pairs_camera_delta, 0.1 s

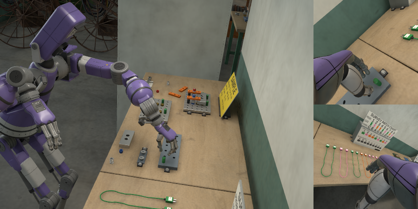R -376 111 1062, -7 87 48, 76 36 -54, 96, tips 15 -12 123, 21 106 124, 4 106 125, -13 107 122. L 40 215 1434, -8 87 48, -92 -25 31, 28, tips 15 -26 125, 24 -69 125, 7 -69 126, -10 -40 66. Base. Camera 954, 7 -87 -48

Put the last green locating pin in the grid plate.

R: position x=+0 y=+0 z=+0 thumb thumb_x=+0 thumb_y=+0 thumb_z=+0 | L: position x=+0 y=+0 z=+0 rotation rx=-0.2 ry=+0.0 rz=-0.1 grip=+1 thumb thumb_x=+0 thumb_y=+0 thumb_z=+0 middle middle_x=+0 middle_y=+0 middle_z=+0 ring ring_x=+0 ring_y=+0 ring_z=-1 | base forward=+0 left=+0 turn_left=+0.0
